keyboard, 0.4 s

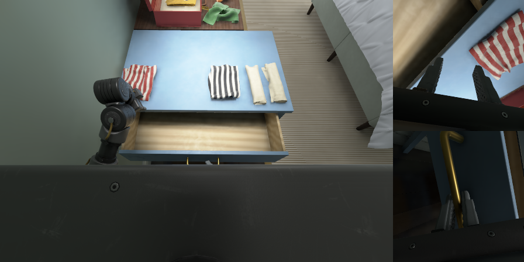R 56 780 166, -41 50 76, 0 -83 55, 12. L -240 576 385, 4 91 41, -51 -34 79, 50. Base. Head 0 66. Camera 1487, 0 91 40, 100 0 0

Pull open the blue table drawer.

R> s8 x12
